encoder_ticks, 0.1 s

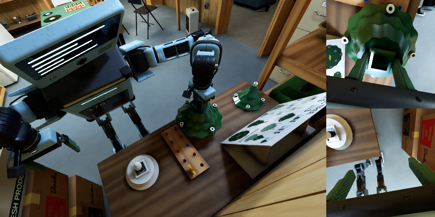R joints 155 48 -91 120 -58 99 -106, 384 -198 276, 0 0 -100, 0 -100 0, 110. L joints 138 72 -89 116 103 -103 -46, 429 366 192, 0 0 -100, -100 3 0, 48. Torso joints 352. Base. Camera 746 67 727, -58 22 -78, 51 85 -13
3806,2598,1015,3412,1385,3180,844,110,3623,2863,1033,3367,3219,873,1526,48,352,0,0,2048

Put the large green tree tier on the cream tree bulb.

3806,2599,1015,3414,1385,3179,844,110,3651,2781,1029,3367,3256,881,1609,37,352,0,0,2048
